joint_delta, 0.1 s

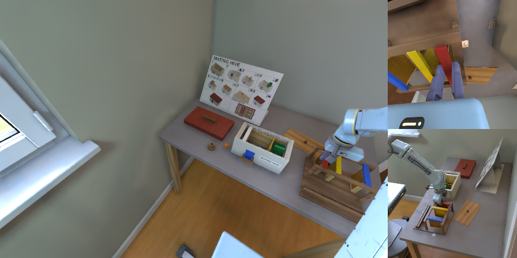R joints 2 35 1 95 -17 58 -16, 597 -12 100, 0 0 -100, 0 100 0, 15. Torso joints 415. Base. Camera 8 228 640, 59 38 -72, 54 -84 0

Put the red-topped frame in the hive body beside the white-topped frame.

R500495500497497509497495 B500500500
